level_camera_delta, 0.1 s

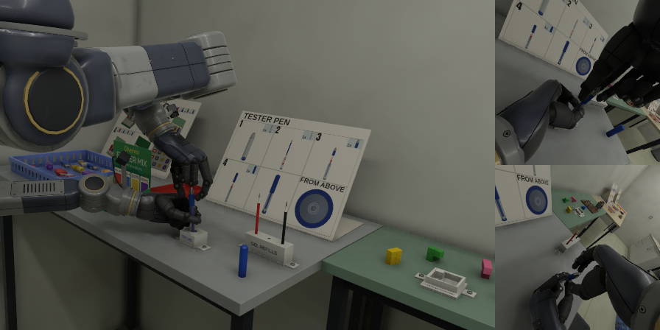R -104 269 896, 9 100 0, 93 -8 -35, 28, tips 14 25 125, 23 68 126, 6 68 125, -10 40 64, -22 39 57. L -89 331 888, 79 26 -55, -57 0 -82, 0, tips 19 -44 122, 18 -49 123, 7 -45 62, -10 -43 55, -22 -42 51. Base. Camera 1248, 2 22 98, 100 -8 0

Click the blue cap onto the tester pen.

R496471501500500500499t500500500i500500500m500500500r500500501l500500502 L493500511500498500500t502471483i506529481m500500500r500500500l501501500 B500500500
